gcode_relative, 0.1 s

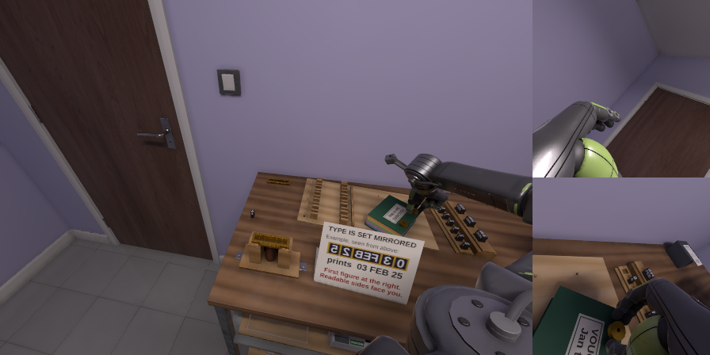R 254 -732 76, -2 0 -100, -12 -99 0, 26, tips 15 26 124, 23 66 125, 7 67 125, -10 40 61, -21 39 55. L 341 377 493, 75 -65 12, -57 -73 -38, 96, tips 15 12 123, 21 -106 124, 4 -106 125, -13 -107 122, -28 -104 102. Base. Head -33 36. Camera 94 -49 573, 68 -44 -59, -54 -84 0

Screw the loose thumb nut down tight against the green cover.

T1 G91 G1 X-0.5 Y0.5 Z-0.1 A0.2 B0.1 C10.3 S27.4
T1 M100 (ring) 0.0 0.5 1.6
T1 M100 (little) -0.5 -0.1 1.4
T2 G91 G1 X-0.5 Y0.1 Z0.1
